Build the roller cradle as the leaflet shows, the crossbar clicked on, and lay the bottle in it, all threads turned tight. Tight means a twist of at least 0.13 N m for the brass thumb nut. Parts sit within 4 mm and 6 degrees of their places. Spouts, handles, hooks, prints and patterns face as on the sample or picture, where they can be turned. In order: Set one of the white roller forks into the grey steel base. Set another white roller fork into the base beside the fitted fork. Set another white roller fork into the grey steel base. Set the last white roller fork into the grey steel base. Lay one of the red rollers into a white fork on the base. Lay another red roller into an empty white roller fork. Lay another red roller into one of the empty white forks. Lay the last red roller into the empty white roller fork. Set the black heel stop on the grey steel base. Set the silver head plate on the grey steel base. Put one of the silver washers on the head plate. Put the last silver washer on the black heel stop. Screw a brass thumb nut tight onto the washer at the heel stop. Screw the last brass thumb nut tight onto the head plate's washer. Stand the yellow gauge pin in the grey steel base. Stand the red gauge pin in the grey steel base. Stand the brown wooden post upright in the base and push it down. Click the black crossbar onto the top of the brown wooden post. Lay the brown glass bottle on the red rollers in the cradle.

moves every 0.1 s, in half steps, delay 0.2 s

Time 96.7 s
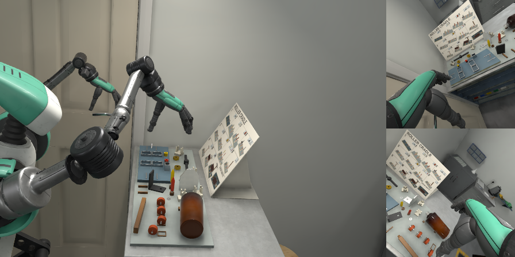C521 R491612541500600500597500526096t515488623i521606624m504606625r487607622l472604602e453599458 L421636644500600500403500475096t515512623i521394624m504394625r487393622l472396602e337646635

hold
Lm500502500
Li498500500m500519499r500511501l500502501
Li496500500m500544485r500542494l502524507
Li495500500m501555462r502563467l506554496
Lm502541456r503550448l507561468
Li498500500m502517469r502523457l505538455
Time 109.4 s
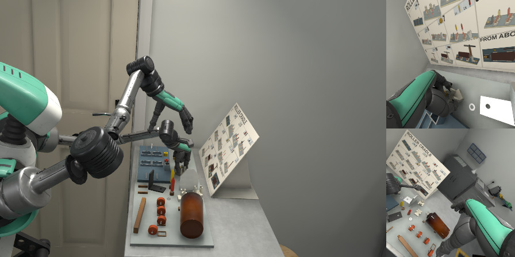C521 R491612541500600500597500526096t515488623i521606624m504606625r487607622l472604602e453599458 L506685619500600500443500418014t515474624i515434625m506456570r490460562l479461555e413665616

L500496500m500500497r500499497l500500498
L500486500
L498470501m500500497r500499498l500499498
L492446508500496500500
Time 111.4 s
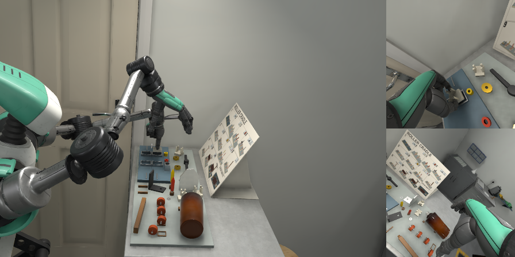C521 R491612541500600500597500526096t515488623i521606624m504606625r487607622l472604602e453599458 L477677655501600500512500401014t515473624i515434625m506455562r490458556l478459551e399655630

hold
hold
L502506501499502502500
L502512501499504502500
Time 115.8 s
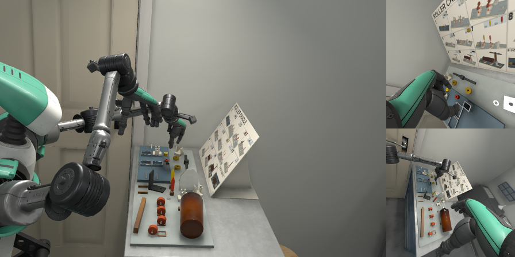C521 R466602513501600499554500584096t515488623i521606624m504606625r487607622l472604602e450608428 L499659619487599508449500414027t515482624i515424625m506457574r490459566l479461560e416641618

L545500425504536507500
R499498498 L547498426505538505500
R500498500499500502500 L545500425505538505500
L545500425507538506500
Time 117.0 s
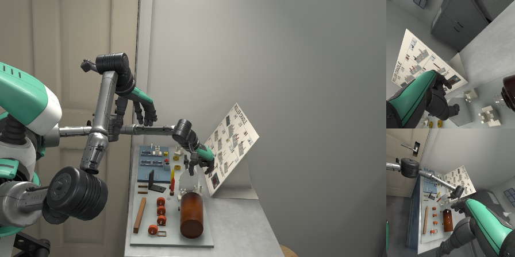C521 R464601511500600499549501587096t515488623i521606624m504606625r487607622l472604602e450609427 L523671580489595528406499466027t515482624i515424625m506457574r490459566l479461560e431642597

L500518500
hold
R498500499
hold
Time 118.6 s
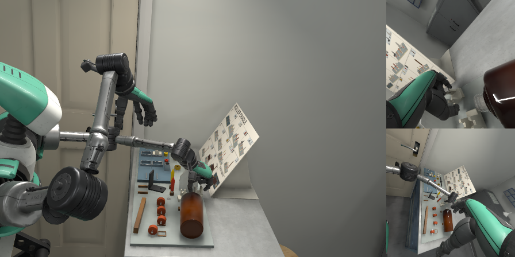C521 R464601511500600499549501587096t515488623i521606624m504606625r487607622l472604602e450609427 L523685579489595528406499466027t515482624i515424625m506457574r490459566l479461560e430649597

L500500500t500498500i500503500
Lt500496500i500505500
Li500505500
Lt500496500i500505500
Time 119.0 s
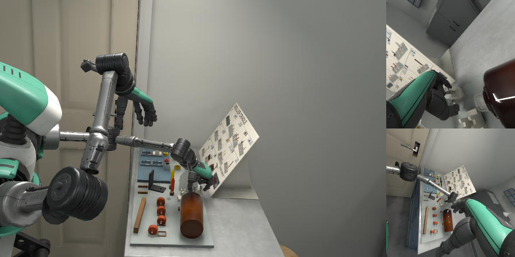C521 R464601511500600499549501587096t515488623i521606624m504606625r487607622l472604602e450609427 L523685579489595528406499466024t515481624i515426625m506457574r490459566l479461560e430649597

Lt500497500i500505500
Lt500497500i500505500
Lt500497500i500505500
Lt500497500i500505500
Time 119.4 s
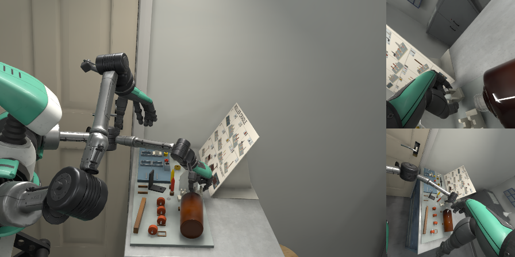C521 R464601511500600499549501587096t515488623i521606624m504606625r487607622l472604602e450609427 L523685579489595528406499466017t515477624i515432625m506457574r490459566l479461560e430649597

Lt501500500i500502499
Lt500495499i501506498m500500499r500500499l500500499
Lt501490498i502510497m500500497r500500497l500500497
Lt501487497i502512497
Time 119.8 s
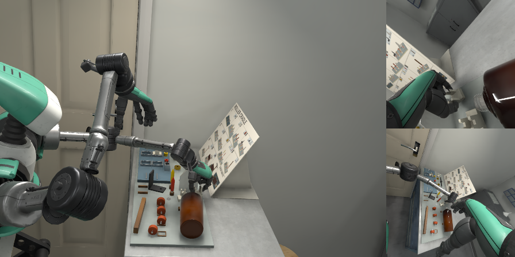C521 R464601511500600499549501587096t515488623i521606624m504606625r487607622l472604602e450609427 L523685579489595528406499466016t515476624i515434625m507457574r490459566l479461559e430649597

Lm500500497r500500497l501500497
Lm500500497r500500497l501499498
Lm500500497l501499498
Lm500500497r500500497l500500498
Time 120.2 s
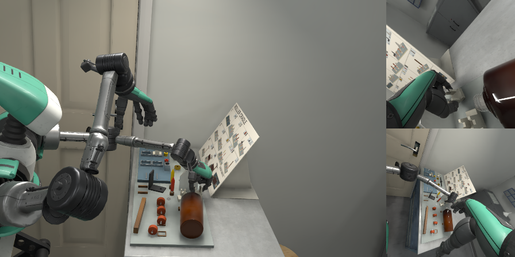C521 R464601511500600499549501587096t515488623i521606624m504606625r487607622l472604602e450609427 L523685579489595528406499466014t515475624i515435625m507456570r490459562l479460556e430649597

hold
L500496500m500500497r500499497l500500498
L500486500
L498472499m500500497r500499498l500499498
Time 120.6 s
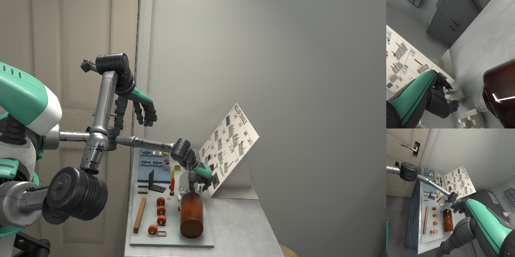C521 R464601511500600499549501587096t515488623i521606624m504606625r487607622l472604602e450609427 L523685579489595528406499466014t515475624i515435625m507456567r490459559l479460554e430649597

L498448501501498498500e504470501
L497424503
L493406509500494500500m500499498r499499499l500499499
L488402515499490502500
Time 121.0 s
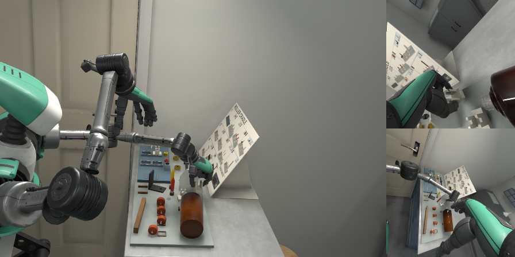C521 R464601511500600499549501587096t515488623i521606624m504606625r487607622l472604602e450609427 L523675580490595528406500466014t515475624i515435625m507456564r490459557l478459552e431644597

L475406530500484500500
L463418546500478500500
L452444561500470500500
L446468570500464500500e480486536
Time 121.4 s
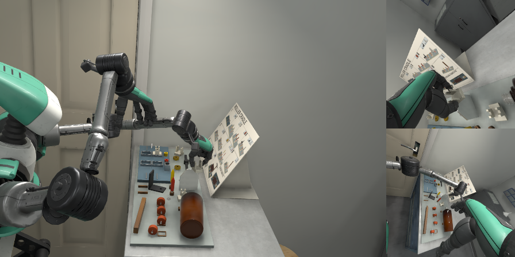C521 R464601511500600499549501587096t515488623i521606624m504606625r487607622l472604602e450609427 L518656586487595527410500456015t515475624i515435625m507455563r489458556l478458551e430636598

L444488574499460502500e475494539
L442496575501460502500e475498539
L442500575501462502500e472504540
L442500575500462500500e472500540
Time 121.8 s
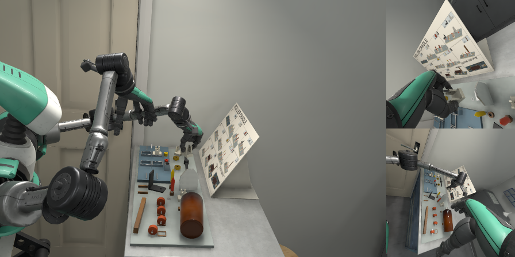C521 R464601511500600499549501587096t515488623i521606624m504606625r487607622l472604602e450609427 L507652601480595522426499433015t515475624i515435625m507455563r489458556l478458551e425634607

L440500575500460500500e464486542
L440498575499460502500e458464540
L440498575499462502500e455452537
L442498575499462502500e456454532
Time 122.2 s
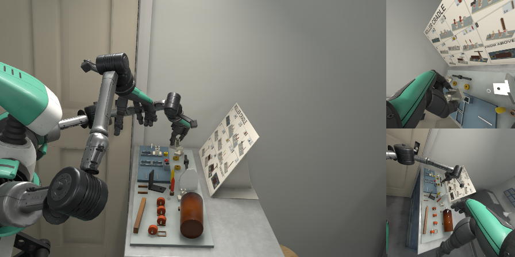C521 R464601511500600499549501587096t515488623i521606624m504606625r487607622l472604602e450609427 L494652616474595515447499415015t515475624i515435625m507455563r489458556l478458551e418631616

L442498575500462500500e457458528
L440500575500460500500e456464525
Re500500500 L440498575500460500500e459466520
L440500575499462502500e465474515
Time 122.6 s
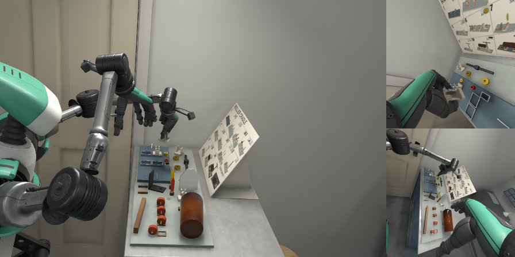C521 R464601511500600499550501587096t515488623i521606624m504606625r487607622l472604602e450609427 L483652632471595507473499404015t515475624i515435625m507455563r489458556l478458551e408623623

L443510573499464502500e467484516
L446526568502466501500e471494517
L456544554502472501500e475504516
L469556539500480500500e482510514
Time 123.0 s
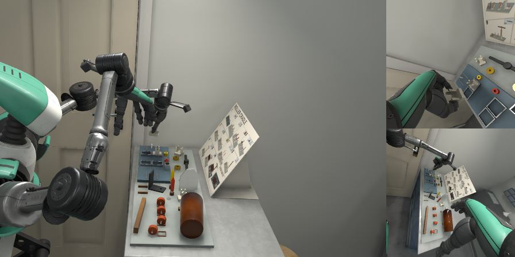C521 R464601511500600499549501587096t515488623i521606624m504606625r487607622l472604602e450609427 L471655647469595499499499400015t515475624i515435625m507455563r489458556l478458551e401619627

L481562524500488500500e489514511
L488560515500492500500
L492556508
L495552505500498500500
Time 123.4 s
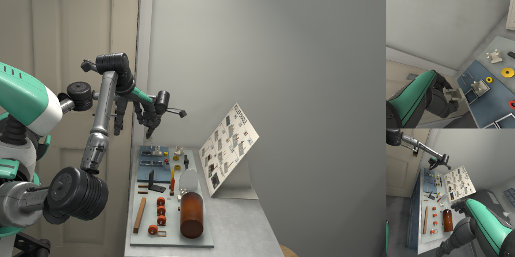C521 R464601511500600499549501587096t515488623i521606624m504606625r487607622l472604602e450609427 L466667653469595496510499401015t515475624i515435625m507455563r489458556l478458551e398622629

L498542501
L500530500
L501514498
L501504498
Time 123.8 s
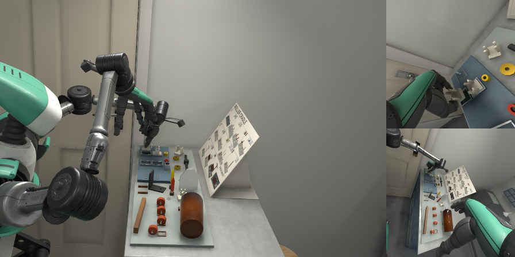C521 R464601511500600499549501587096t515488623i521606624m504606625r487607622l472604602e450609427 L466676654469595495511499401015t515475624i515435625m507455563r489458556l478458551e398625630

L500500500
hold
hold
hold
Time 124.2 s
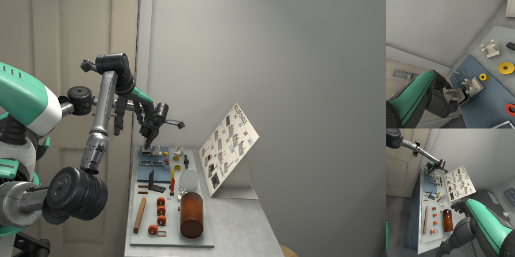C521 R464601511500600499549501587096t515488623i521606624m504606625r487607622l472604602e450609427 L466677654469595495511499401015t515475624i515435625m507455563r489458556l478458551e398626630

L501506498
L502512499
L502514499
L500514500
